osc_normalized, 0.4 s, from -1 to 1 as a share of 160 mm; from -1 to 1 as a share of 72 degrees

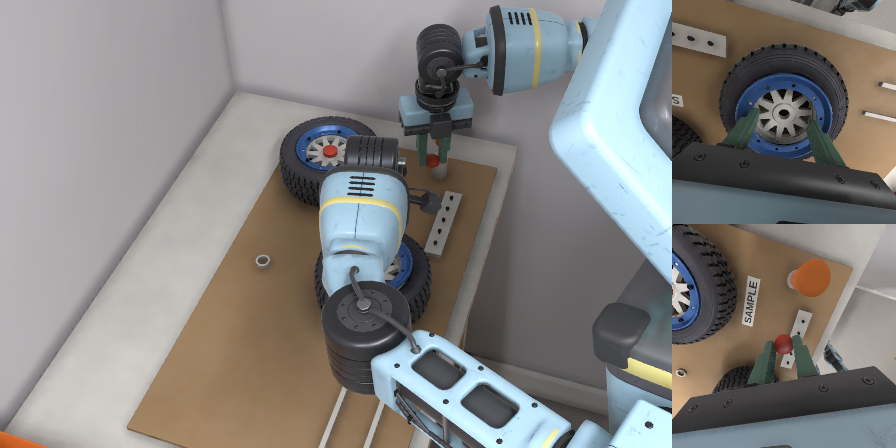R 584 -250 128, 0 0 -100, -67 -74 -1, 25. L 540 -25 100, -1 1 -100, -33 94 1, 67. Base. Camera 43 627 1078, 45 -51 -74, -78 -63 -4

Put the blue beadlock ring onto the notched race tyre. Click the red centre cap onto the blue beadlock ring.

[0.000, 0.000, 0.000, 0.000, 0.000, 0.000, 1.00, 0.001, 0.004, -0.113, 0.000, 0.000, 0.000, -0.34, 0.000, 0.000, 0.000]
